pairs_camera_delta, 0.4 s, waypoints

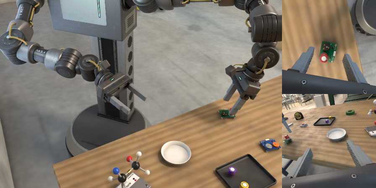R -19 30 861, 76 57 -32, -62 47 -63, 76. L 311 36 930, -32 76 57, -3 -61 79, 64. Camera 640, 1 -80 -61

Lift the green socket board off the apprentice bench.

R: position x=+0 y=+0 z=+0 | L: position x=-1 y=+27 z=+19 rotation rx=+0.0 ry=+0.0 rz=-0.1
